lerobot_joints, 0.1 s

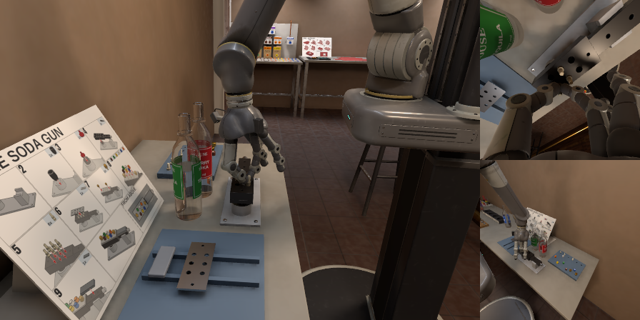R joints -45 29 -22 128 12 38 122, 401 167 110, -11 -2 -99, -60 -80 8, 0, tips 0 -12 174, 30 95 176, 0 10 176, -30 95 176. Torso joints 762. Base. Camera 298 879 451, 15 -91 -39, -98 -17 2
{"j1.pos": -44.5, "j2.pos": 28.6, "j3.pos": -21.8, "j4.pos": 128.5, "j5.pos": 12.3, "j6.pos": 38.5, "j7.pos": 122.4, "grip.pos": 0, "thumb_x.pos": 0.0, "thumb_y.pos": -11.7, "thumb_z.pos": 174.3, "index_x.pos": 30.3, "index_y.pos": 94.8, "index_z.pos": 176.2, "middle_x.pos": 0.0, "middle_y.pos": 9.7, "middle_z.pos": 176.4, "ring_x.pos": -30.3, "ring_y.pos": 94.6, "ring_z.pos": 176.0, "t1.pos": 761.7, "forward.pos": 0.0, "left.pos": 0.0, "turn_left.pos": 0.0}

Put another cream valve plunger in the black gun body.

{"j1.pos": -44.3, "j2.pos": 29.2, "j3.pos": -21.5, "j4.pos": 128.5, "j5.pos": 13.0, "j6.pos": 37.7, "j7.pos": 122.2, "grip.pos": 0, "thumb_x.pos": 0.0, "thumb_y.pos": 1.1, "thumb_z.pos": 168.5, "index_x.pos": 30.3, "index_y.pos": 94.6, "index_z.pos": 176.3, "middle_x.pos": 0.0, "middle_y.pos": -13.2, "middle_z.pos": 165.5, "ring_x.pos": -30.3, "ring_y.pos": 93.9, "ring_z.pos": 176.6, "t1.pos": 761.3, "forward.pos": 0.2, "left.pos": 0.0, "turn_left.pos": 0.0}
